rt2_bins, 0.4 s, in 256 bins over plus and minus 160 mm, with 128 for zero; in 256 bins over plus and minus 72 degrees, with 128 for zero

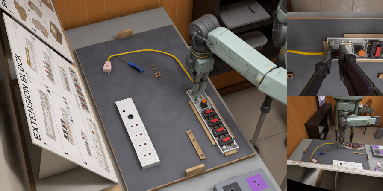R 552 7 80, 0 0 -100, -6 100 0, 13. Base. Camera 972 861 1124, -17 -63 -76, -96 28 -2

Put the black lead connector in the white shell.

0 128 128 123 128 128 128 255 128 128 128
